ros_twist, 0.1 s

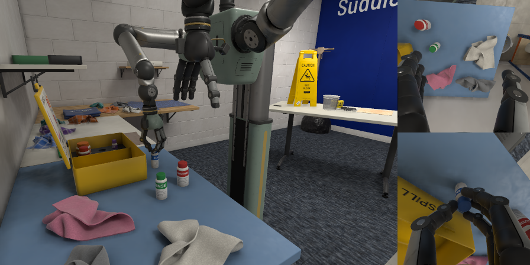R 394 -8 87, -4 5 -100, -72 69 6, 19, tips 0 -18 144, 23 5 145, 0 18 147, -23 4 145. L 399 369 342, 0 1 -100, -2 100 1, 126, tips 0 76 145, 23 -74 147, 0 -74 147, -23 -74 147. Base. Camera 670 853 412, -48 -83 -28, -87 49 1

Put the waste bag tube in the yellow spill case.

right_twist: {linear: {x: 0.000, y: 0.000, z: 0.000}, angular: {x: 0.00, y: 0.00, z: 0.00}}
right_gripper: {position: 0.004}
right_thumb: {thumb_x: 0.000, thumb_y: 0.000, thumb_z: 0.000}
right_index: {index_x: 0.000, index_y: -0.020, index_z: -0.002}
right_middle: {middle_x: 0.000, middle_y: -0.012, middle_z: -0.003}
right_ring: {ring_x: 0.000, ring_y: -0.018, ring_z: 0.002}
left_twist: {linear: {x: 0.000, y: 0.000, z: 0.000}, angular: {x: 0.00, y: 0.00, z: 0.00}}
left_gripper: {position: 0.126}
left_thumb: {thumb_x: 0.000, thumb_y: 0.000, thumb_z: 0.000}
left_index: {index_x: 0.000, index_y: 0.000, index_z: 0.000}
left_middle: {middle_x: 0.000, middle_y: 0.000, middle_z: 0.000}
left_ring: {ring_x: 0.000, ring_y: 0.000, ring_z: 0.000}
cmd_vel: {linear: {x: 0.000, y: 0.000}, angular: {z: 0.00}}
